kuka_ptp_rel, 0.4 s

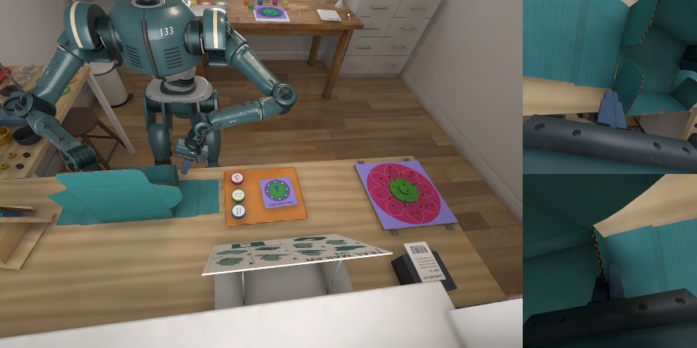R joints 52 35 -66 92 48 -80 48, 522 -172 17, 28 1 -96, 5 -100 0, 2. L joints 60 47 -82 120 59 -61 79, 400 82 60, 23 -40 -89, 4 -91 42, 0. Torso joints 362. Base. Camera 943 296 774, -59 8 -80, 6 100 6

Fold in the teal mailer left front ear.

R: PTP_REL {A1 0.09, A2 0.02, A3 0.03, A4 0.13, A5 0.05, A6 -0.17, A7 0.05}
R: GRIP(0.0)
L: PTP_REL {A1 -1.14, A2 -5.79, A3 -0.88, A4 4.28, A5 -6.98, A6 -5.20, A7 9.97}
SET_torso({t1 -1.1})
